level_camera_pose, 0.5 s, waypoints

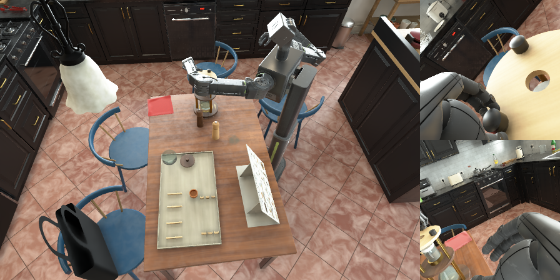R 378 1068 1619, -53 50 -68, -79 0 62, 27, tips 13 20 105, 18 59 106, 3 59 106, -11 60 102, -23 61 92. L -112 1167 1380, -1 100 -2, -13 -2 -99, 23, tips 14 -23 104, 21 -58 105, 6 -59 105, -9 -36 47, -18 -35 43. Base. Camera 1516, 0 81 58, 100 0 0
R594767655447550432421500562027t500500500i500500500m500500500r500500500l500500500 L472792595499600498487498401023t500500500i500500500m500500500r500500500l500500500 B500500500

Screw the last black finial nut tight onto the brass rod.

R594767655446550432422500562028r500499500 L472792595500600499577499436026t500502500m500498500r500501500
